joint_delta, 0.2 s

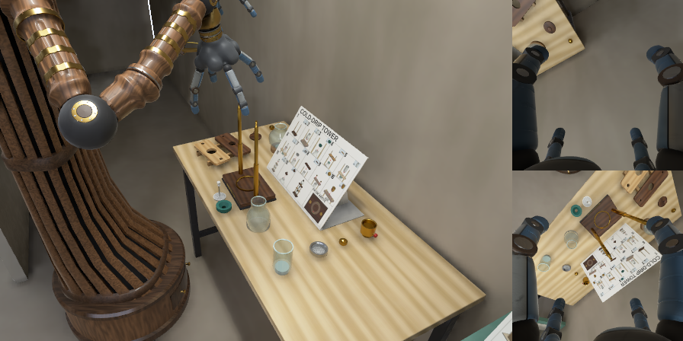R joints 62 51 -86 133 56 -102 34, 547 -158 1187, 19 19 -96, 87 43 26, 195, tips 0 -110 179, 109 0 179, 0 109 179, -109 0 179. L joints 92 68 -87 137 48 -95 -11, 557 493 1270, 44 23 -87, -65 74 -14, 195, tips 0 110 179, 110 0 179, 0 -110 179, -110 0 179. Torso joints 587. Base. Camera 609 -1203 1642, 2 82 -58, 100 -2 0

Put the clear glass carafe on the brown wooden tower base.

R512537458507518494501500i500500500m500500500 L500500499500499500500500i500500500 T501
